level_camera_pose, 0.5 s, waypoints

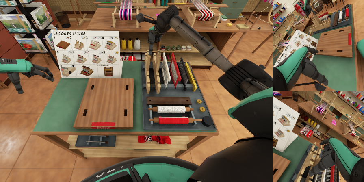R 75 375 603, -14 99 0, 0 0 100, 72, tips 15 -12 123, 15 105 124, 6 43 74, -10 40 66, -21 39 60. L -417 388 336, 1 100 0, -78 1 -63, 96, tips 15 12 123, 23 -106 124, 6 -106 125, -10 -40 67, -21 -39 60. Base. Head -20 51. Camera 1427, 1 79 62, 100 -1 0
R519594401486599500500500600072t500500500i500500500m500500500r500500500l500500500 L396597334501600500422501437096t500500500i500500500m500500500r500500500l500500500 B500500500 E500500

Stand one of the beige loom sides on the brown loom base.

R519604401486599500499499600060t500506502i500492502m500500501r500500501l500500501 Li499500500
